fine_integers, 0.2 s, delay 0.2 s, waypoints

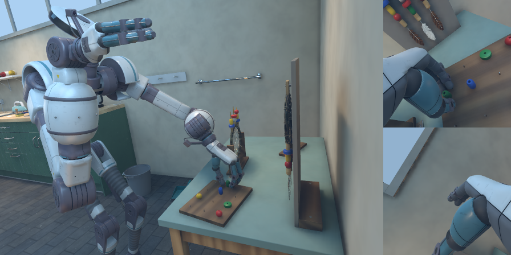R 740 -226 596, 73 68 3, 68 -72 -9, 119, tips 21 -14 152, 30 130 154, 6 130 155. L 741 86 37, -1 0 -100, -100 -8 0, 21, tips 21 -38 153, 33 -79 154, 9 -79 154. Base. Camera 1161 -660 501, -58 77 -25, 81 57 -13
73953,-22581,59578,-17533,-6068,-17456,11900,2129,-1361,15190,2995,12963,15359,574,13029,15450,74148,8645,3665,23057,-21296,-66,2090,2125,-3756,15304,3319,-7871,15424,926,-7901,15430,0,0,0

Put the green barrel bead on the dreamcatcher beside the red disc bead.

73929,-22569,59539,-17532,-6068,-17457,11900,2124,-1353,15192,2996,12954,15362,572,13022,15453,74033,8809,3665,23126,-21346,9,1265,2126,-4106,15304,3319,-7471,15424,926,-7401,15430,31,-21,-4
